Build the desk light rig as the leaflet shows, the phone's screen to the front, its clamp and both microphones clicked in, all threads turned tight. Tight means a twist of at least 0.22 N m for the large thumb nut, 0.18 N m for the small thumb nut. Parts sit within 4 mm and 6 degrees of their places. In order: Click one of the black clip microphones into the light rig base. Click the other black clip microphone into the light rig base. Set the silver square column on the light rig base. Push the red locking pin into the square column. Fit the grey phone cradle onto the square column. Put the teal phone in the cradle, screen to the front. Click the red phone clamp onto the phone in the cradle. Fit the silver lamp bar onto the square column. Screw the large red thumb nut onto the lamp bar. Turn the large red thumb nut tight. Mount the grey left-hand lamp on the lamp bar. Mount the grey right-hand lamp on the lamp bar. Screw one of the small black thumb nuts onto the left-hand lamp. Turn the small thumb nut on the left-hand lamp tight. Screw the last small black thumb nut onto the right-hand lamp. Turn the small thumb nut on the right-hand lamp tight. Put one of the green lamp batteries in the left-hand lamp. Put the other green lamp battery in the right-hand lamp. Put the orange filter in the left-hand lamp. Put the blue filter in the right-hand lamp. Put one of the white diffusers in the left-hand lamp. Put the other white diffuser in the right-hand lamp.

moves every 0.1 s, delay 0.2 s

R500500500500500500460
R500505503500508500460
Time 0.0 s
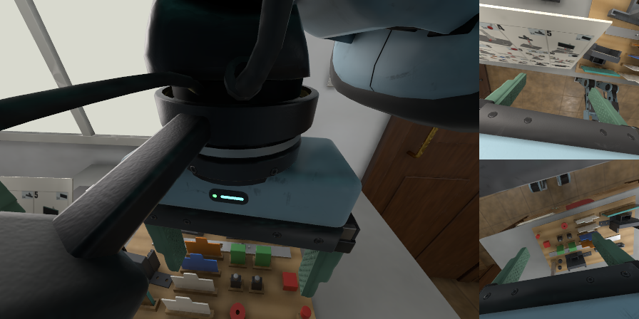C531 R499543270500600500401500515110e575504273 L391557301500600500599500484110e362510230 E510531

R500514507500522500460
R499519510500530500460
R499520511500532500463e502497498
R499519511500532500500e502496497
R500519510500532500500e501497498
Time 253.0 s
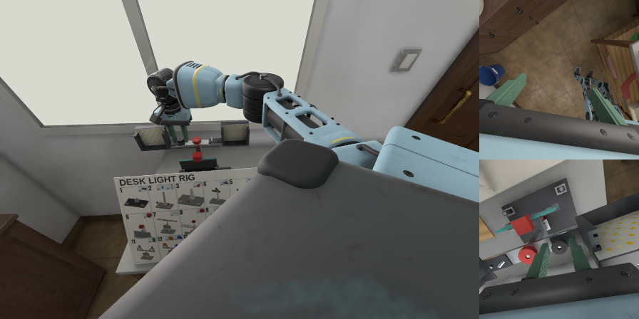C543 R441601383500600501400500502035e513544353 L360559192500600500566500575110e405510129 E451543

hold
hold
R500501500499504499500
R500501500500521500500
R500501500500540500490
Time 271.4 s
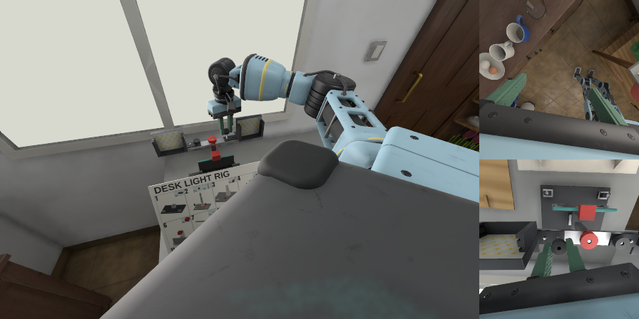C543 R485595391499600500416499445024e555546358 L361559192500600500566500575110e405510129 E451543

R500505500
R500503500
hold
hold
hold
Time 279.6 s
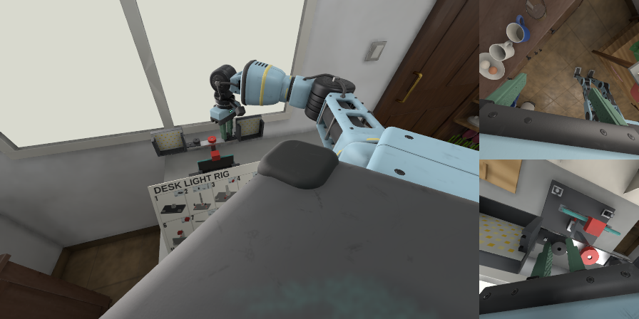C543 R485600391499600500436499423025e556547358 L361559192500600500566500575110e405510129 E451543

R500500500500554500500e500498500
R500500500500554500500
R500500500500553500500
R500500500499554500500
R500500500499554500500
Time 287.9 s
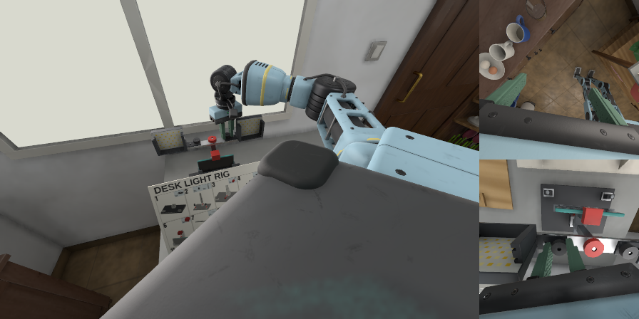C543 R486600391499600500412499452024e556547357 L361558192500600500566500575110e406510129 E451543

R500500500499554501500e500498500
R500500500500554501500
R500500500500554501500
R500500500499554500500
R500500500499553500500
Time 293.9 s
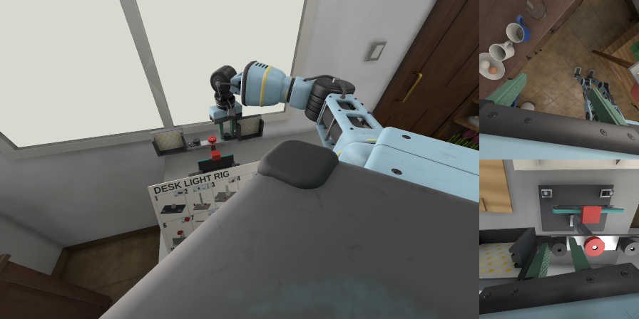C543 R485600391499600500414499448034e556548358 L361559192500600500566500575110e405510129 E451543

R500500500500458499500e500497500
R500500500500470500500
R500500500500490500500
hold
hold
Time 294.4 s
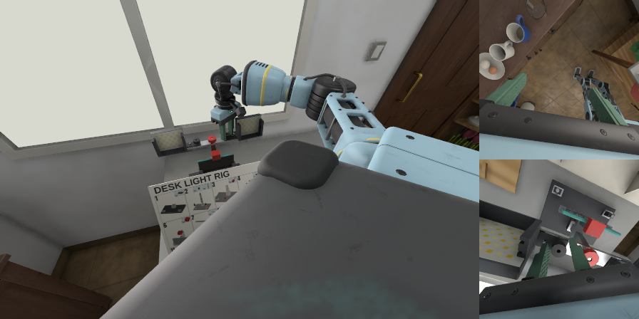C543 R486600391499600500441499419034e556547358 L361558192500600500566500575110e406510129 E451543

R500500500500500500482
hold
hold
hold
R499500500500504500500
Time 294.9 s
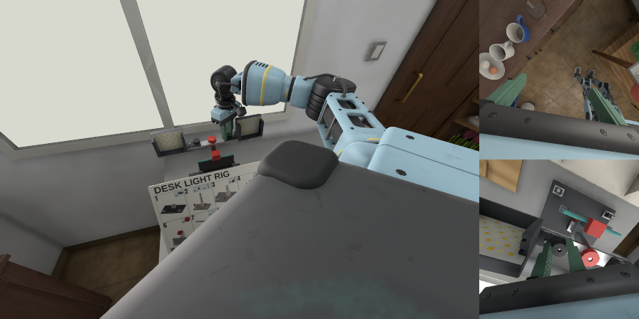C543 R486600391499600500442499418025e556547358 L361558192500600500566500575110e405510129 E451543

R499500500500523500500
R499500500500543501500
R499501500500553501500
R499500500499554501500
R499500500499554501500
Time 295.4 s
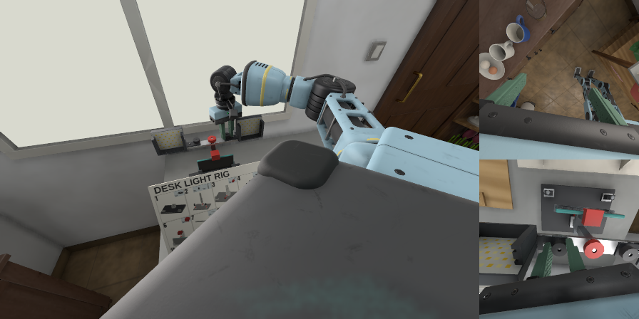C543 R485600391499600500413499452025e556548358 L361558192500600500566500575110e405510129 E451543

R499500500500554501500e500497500
R499500500500553501500
R500500501500554501500
R500500501499554501500
R500500501499554501500
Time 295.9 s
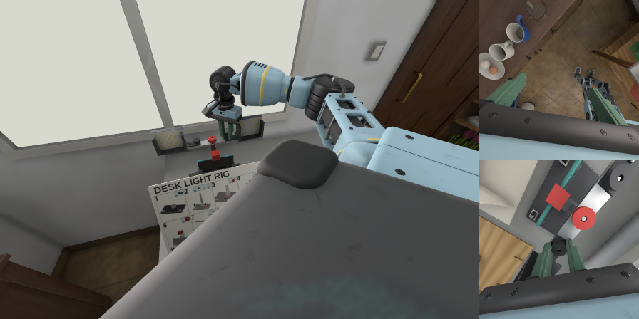C543 R485600391499600500413499550025e556547358 L361559192500600500566500575110e405510129 E451543

R500500500500554501500
R500500500500553500500e500497500
R500500500500554500500
R500500500499554500500
R500500500499554501500
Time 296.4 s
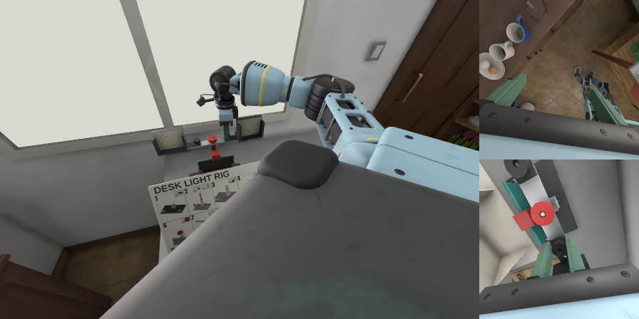C543 R485601391499600500498500600025e555548358 L361559192500600500566500575110e405510129 E451543

R500500500499553501500
R500500500499553500500
R500500499499554500500e500498500
R500500499499554501500
R501501499499554501500
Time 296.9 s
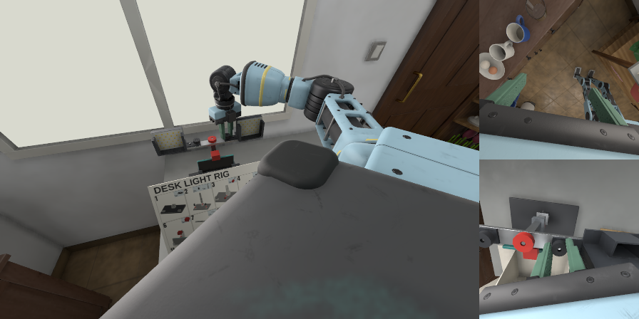C543 R485600391499600500585501553025e555548358 L361558192500600500566500575110e405510129 E451543

R500501499499554501500
R500501499499554500500
R500501498498559500500
R499502498499556500500e500498500
R499502499499554501500
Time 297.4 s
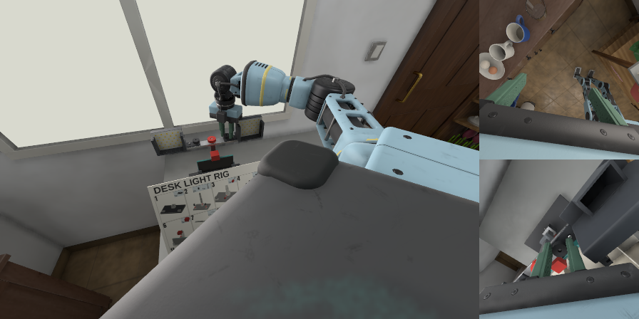C543 R485600391499600500589501455025e556548358 L361558192500600500566500575110e405510129 E451543

R499502499499553501500
R499502499499553500500
R499502500499550500500
R499502500499531500500
R499502500500511500510
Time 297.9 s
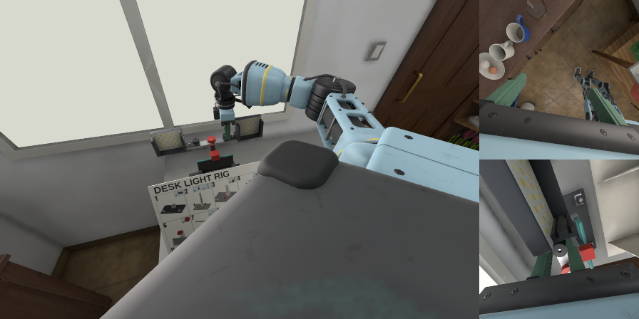C543 R486600391499600500508500400025e556548358 L361558192500600500566500575110e405510129 E451543

R499502500500502501509
hold
hold
R500500500500496500500
R500500500500478499500
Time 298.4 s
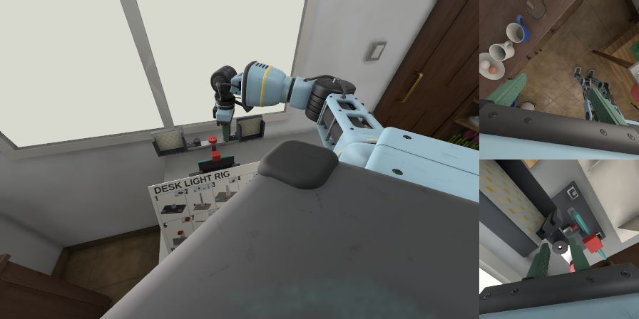C543 R485601391499600500489500401034e556548357 L361558192500600500566500575110e406510129 E451543

R500500500500459499500e499497500
R500500501500450500500
R500500501501449500500
R500501500501449500500
R500500500500449500500
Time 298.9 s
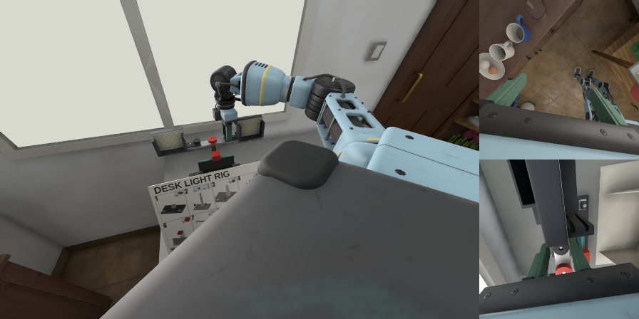C543 R485601391499600500549500413034e556547358 L361558192500600500566500575110e406510129 E451543

R500500500500449500500
R499500500501449500500
R500500500501449500500e499497500
R500500500500448500500
R499500501501449500500
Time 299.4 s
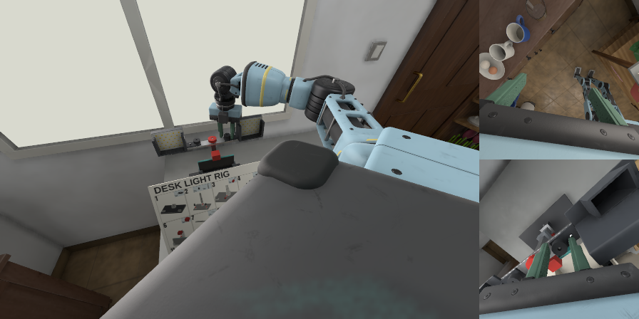C543 R485601391499600500600501492034e556548358 L361559192500600500566500575110e405510129 E451543

R499500503501449500500
R498502503501448500500
R496503503501448500500
R498501501500449500500
R500499499500449500500e501497500
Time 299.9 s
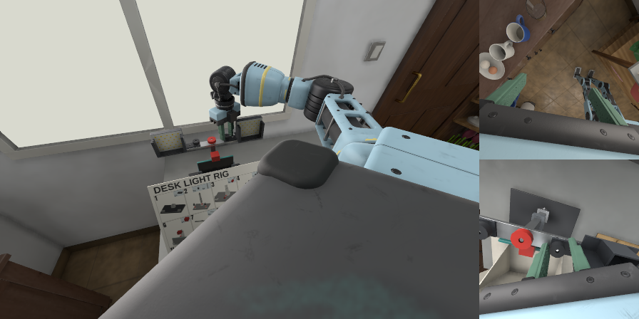C543 R485601391499600500562500579034e555548358 L360559192500600500566500575110e405510130 E451543

R501499499500449500500
R500500500500449500500
R500500500500449500500
R500500500501449500500
R500500500501449500500
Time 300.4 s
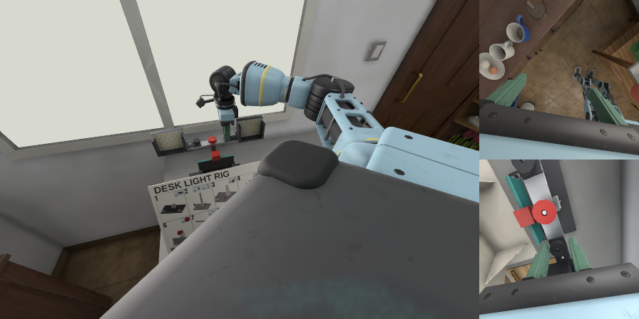C543 R485601391499600500469500595034e555548358 L361558192500600500566500575110e405510129 E451543

R500500499500449500500
R500501499500449500500e500497500
R501501500500452500500
R500500500500470500500
R500500500
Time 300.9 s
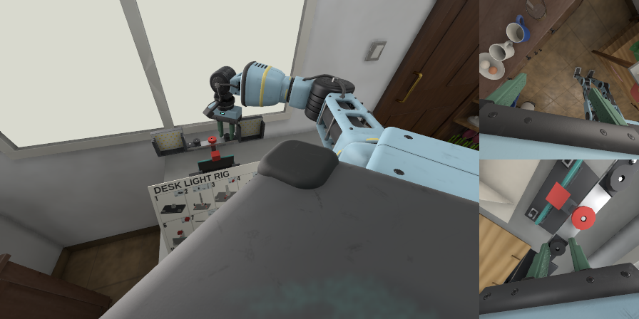C543 R485601391499600500404499528034e556548358 L361559192500600500566500575110e405510129 E451543

hold
R500500500500500500500
R500500500
R500500500500499500500
R500499500500496500500
R501499500500492500500
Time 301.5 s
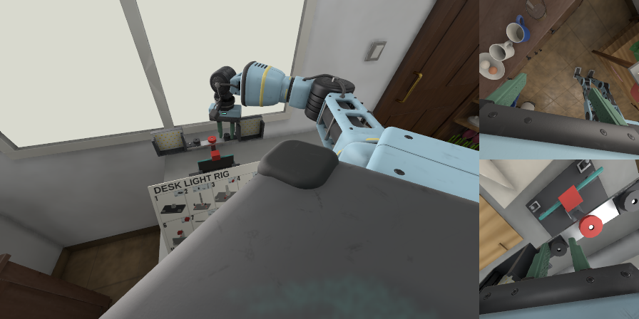C543 R485601391499600500401499510034e556548358 L361559192500600500566500575110e405510130 E451543

R501499500501490500500
R501500501501491500500
R500500501500494500500
hold
hold
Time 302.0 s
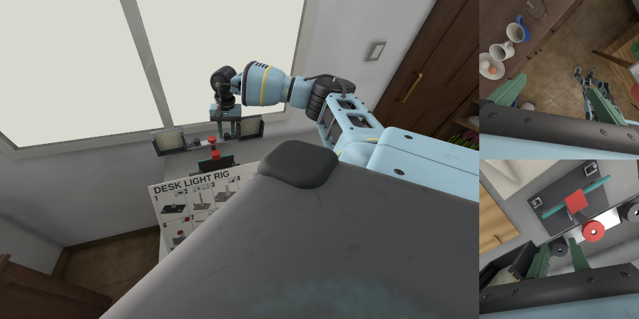C543 R485601391498600500400498496034e556548358 L361559192500600500566500575110e405510130 E451543

R500500501500500500482
hold
hold
hold
R500501500500504500500
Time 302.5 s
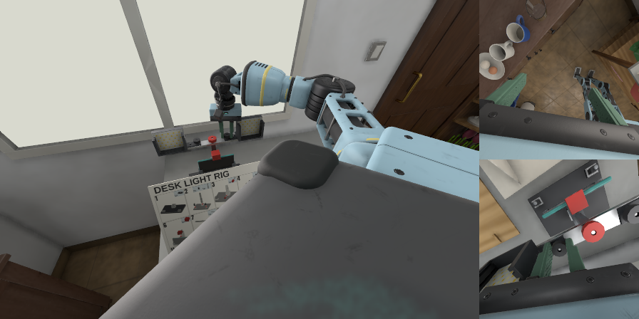C543 R485600391499600500400499495025e556548358 L361559192500600500566500575110e405510130 E451543

R500501500500521500500
R500501500500540500500
R500500501500548500500
R500500501500549500500
R500500501500549500500e500497500
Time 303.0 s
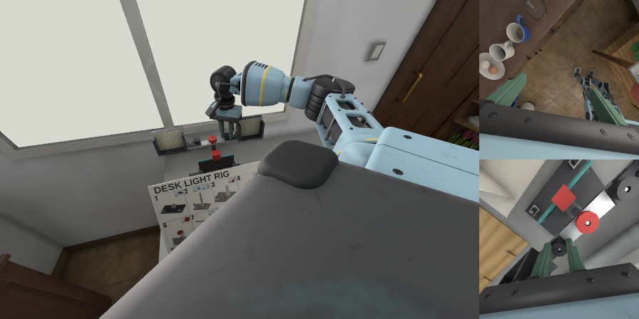C543 R485600391499600500406499535025e556548358 L361559192500600500566500575110e405510130 E451543

R501500500500549500500
R501500500500550500500
R500500501500550500500
R500500501500549500500
R501500500500549500500
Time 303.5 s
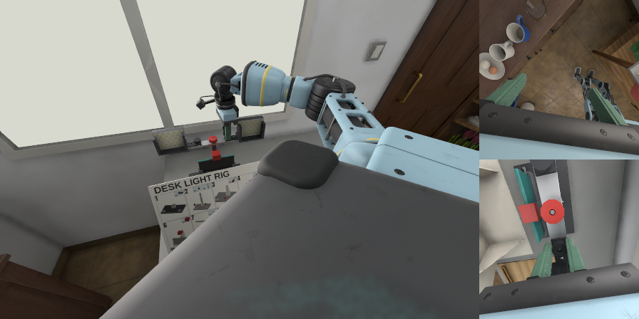C543 R485601391498600500474500597025e556548358 L361559192500600500566500575110e405510129 E451543

R501500500500549500500
R500500500499550500500e499497500
R500500500499550500500
R500500500499549500500
R500500500499549500500
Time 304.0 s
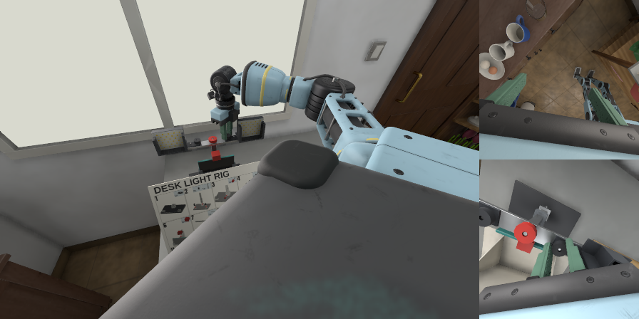C543 R485601391499600500563501577025e556548358 L361559192500600500566500575110e405510130 E451543

R500500499499550500500
R500500499499550500500
R500500499500547500500
R500500499500529500500
R500501499499511501500
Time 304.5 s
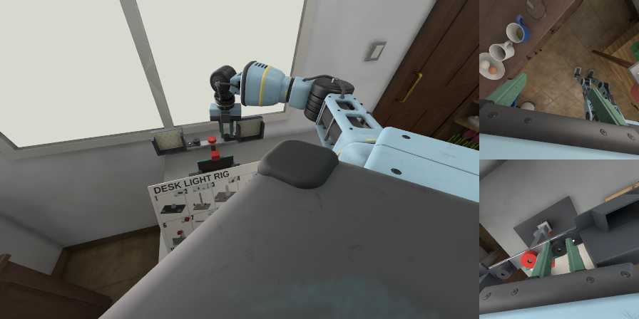C543 R485601391499600500600501496025e555548358 L360559192500600500566500575110e405510130 E451543

hold
R500501500500501500500
hold
hold
R500501500500500500512
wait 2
